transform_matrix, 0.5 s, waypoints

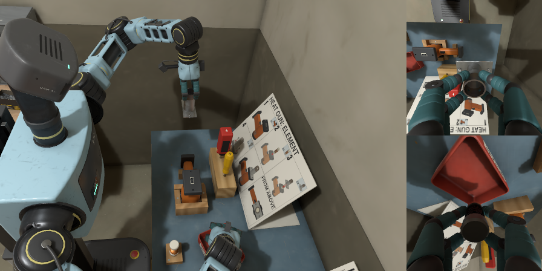R 474 -99 106, 23 57 -79, -93 37 0, 21, tips 18 -18 130, 19 19 130, -19 6 126, -19 -5 126. L 389 293 329, 9 0 -100, -2 100 0, 14, tips 19 15 130, 19 -15 130, -19 -15 130, -19 15 130. Base. Camera 291 -455 946, 14 66 -73, 99 -12 9
right matrix: -0.287 -0.930 0.228 0.474 -0.732 0.367 0.574 -0.099 -0.617 -0.002 -0.787 0.106; gripper: 0.021; thumb: 0.018 -0.018 0.130; index: 0.019 0.019 0.130; middle: -0.019 0.006 0.126; ring: -0.019 -0.005 0.126
left matrix: -0.996 -0.021 0.085 0.389 -0.021 1.000 0.000 0.293 -0.085 -0.002 -0.996 0.329; gripper: 0.014; thumb: 0.019 0.015 0.130; index: 0.019 -0.015 0.130; middle: -0.019 -0.015 0.130; ring: -0.019 0.015 0.130
base: 0.000 0.000 0.000

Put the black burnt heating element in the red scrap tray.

right matrix: -0.289 -0.930 0.229 0.474 -0.733 0.369 0.571 -0.098 -0.615 -0.003 -0.788 0.098; gripper: 0.006; thumb: 0.018 -0.001 0.123; index: 0.019 -0.009 0.117; middle: -0.019 -0.007 0.120; ring: -0.019 0.007 0.119
left matrix: -0.996 -0.021 0.085 0.389 -0.021 1.000 0.000 0.293 -0.085 -0.001 -0.996 0.329; gripper: 0.000; thumb: 0.019 0.005 0.126; index: 0.019 0.000 0.124; middle: -0.019 0.001 0.123; ring: -0.019 -0.001 0.123
